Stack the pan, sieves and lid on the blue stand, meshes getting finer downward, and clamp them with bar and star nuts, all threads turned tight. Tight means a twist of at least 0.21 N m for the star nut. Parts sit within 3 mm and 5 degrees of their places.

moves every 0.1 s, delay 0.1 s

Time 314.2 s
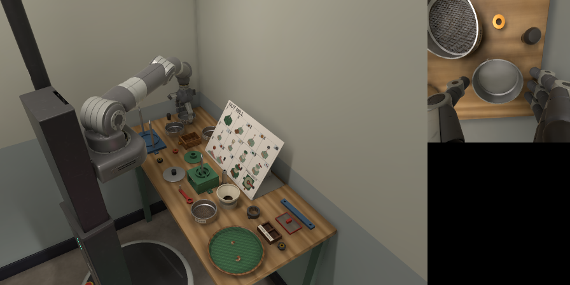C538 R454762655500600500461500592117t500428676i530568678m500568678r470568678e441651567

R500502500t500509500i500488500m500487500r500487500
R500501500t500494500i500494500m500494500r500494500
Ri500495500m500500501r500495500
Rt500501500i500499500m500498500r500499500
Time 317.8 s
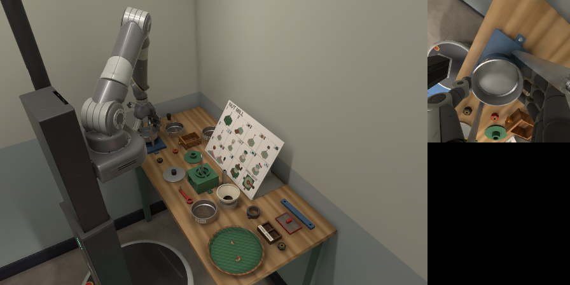C538 R406753600501600500549500587103t500433676i530553678m500560678r470553678e425598555

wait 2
R500499499
hold
R500501500
R500503499
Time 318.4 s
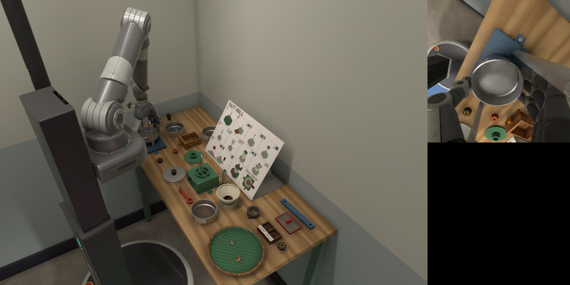C538 R406753600501600500549500587103t500433676i530553678m500560678r470553678e425598556

R500506499
R500508499
R500509500
R500507500
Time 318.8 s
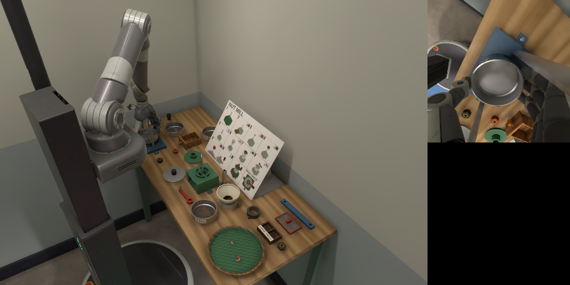C538 R406756600500600500549500587103t500433676i530553678m500560678r470553678e424601557

R500504500
hold
hold
Rt500512501i500495500m500490500r500494500
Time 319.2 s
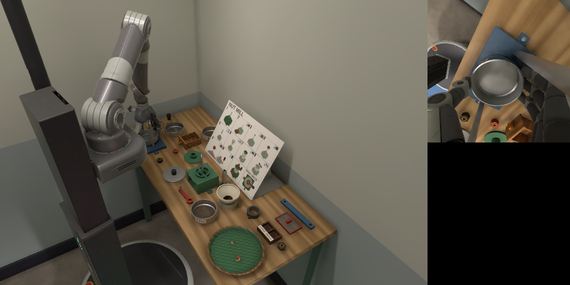C538 R406758600501600500549500587105t500432675i530553678m500560678r470553678e424601558

Rt500505500i500498500m500496500r500498500
Rt500499500i500501500m500501500r500501500
R501497500t500498500i500502500m500502500r500502500
R501491500t500497500i500503500m500503500r500503500
R502483501t500496500i500504500m500504500r500504500
R506473504t500491500i500515500m500511500r500515500
R512467508i500517500m500511500r500517500
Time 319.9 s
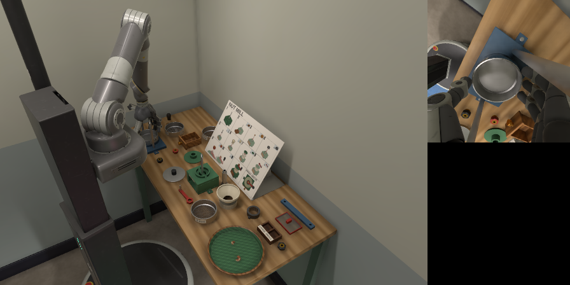C538 R407753601501600500549500587112t500429676i530557678m500564678r470557678e425596554

R522473514t500496500m500507500
R531483520t500501500
R537496525
R538506527500500501500e527521504
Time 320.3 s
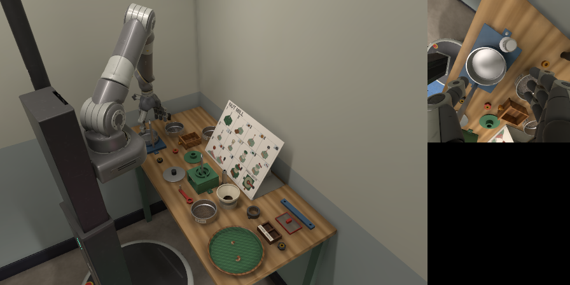C538 R417742608501600500549500587125t500425676i530572678m500573678r470572678e434595551

R538512526
R538514525
R532515521
R524515516
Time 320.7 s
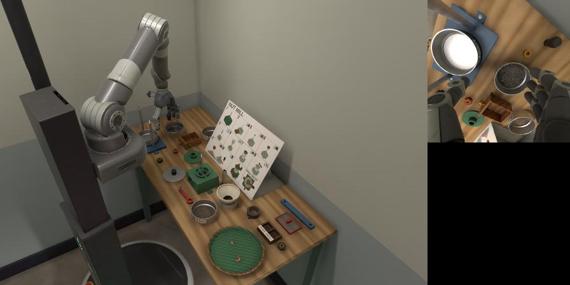C538 R434748620499600499549501587124t500425676i530573678m500573678r470572678e443607554

R515513510
R508510505
R503506502
R500503500
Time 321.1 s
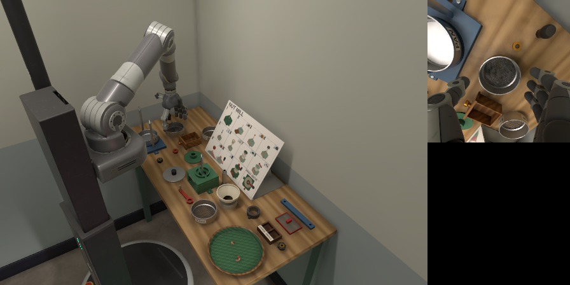C538 R439753624500600500549501587124t500425676i530573678m500573678r470572678e445612556

hold
hold
R500500500
hold
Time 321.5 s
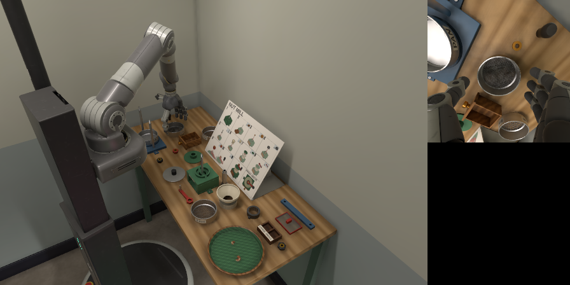C538 R439754624500600500549500587124t500425676i530573678m500573678r470572678e445612556

R500501500
R500509500
R500516500
R500518500
R500514500t500507500i500496500m500496500r500496500
